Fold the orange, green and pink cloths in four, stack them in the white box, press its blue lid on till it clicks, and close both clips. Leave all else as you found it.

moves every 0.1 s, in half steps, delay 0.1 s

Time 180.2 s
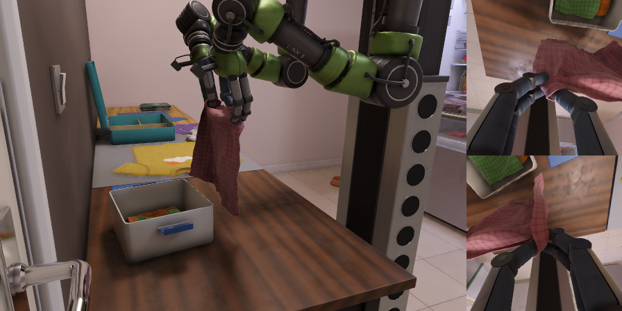C516 R486531482520598499486503599000t500495645i512501647m488502646e545512532 L503531434518598513451498587000t500505645i512498646m488497647e579512428

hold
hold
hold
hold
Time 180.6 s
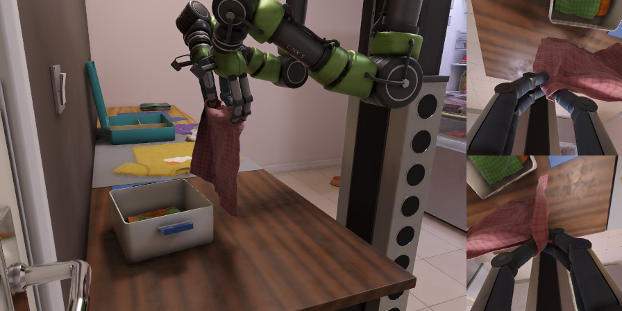C516 R486531482520598499486503599000t500495645i512501647m488502646e545512532 L503531434518597513451498587000t500505645i512498646m488497647e579512428

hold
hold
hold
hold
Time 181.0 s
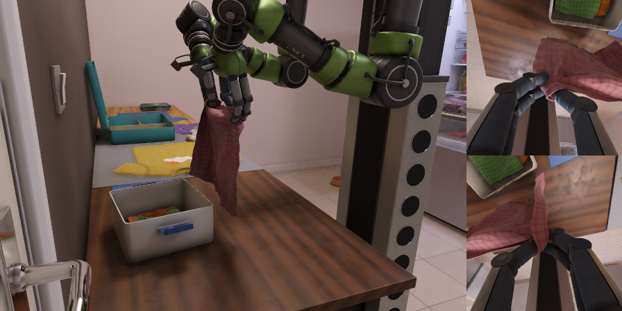C516 R486531482520598499486503599000t500495645i512501647m488502646e545512532 L503531434518597513451498587000t500505645i512498646m488497647e579512428

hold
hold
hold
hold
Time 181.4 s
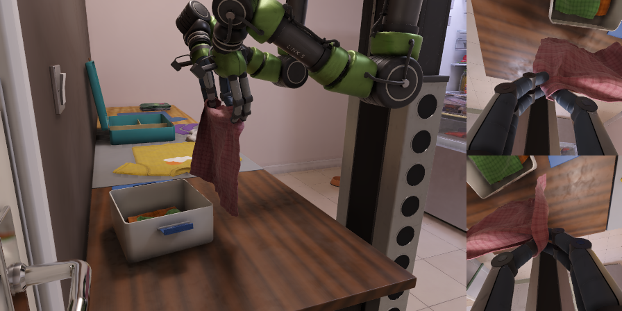C516 R486531482520598499486503599000t500495645i512501647m488502646e545512532 L503531434518597513451498587000t500505645i512498646m488497647e579512428

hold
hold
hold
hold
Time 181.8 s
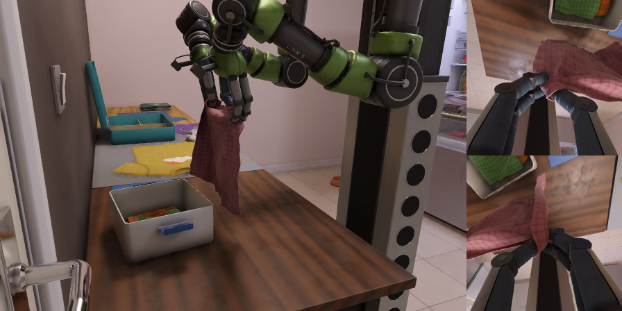C516 R486531482520598499486503599000t500495645i512501647m488502646e545512532 L503531434518597513451498587000t500505645i512498646m488497647e579512428

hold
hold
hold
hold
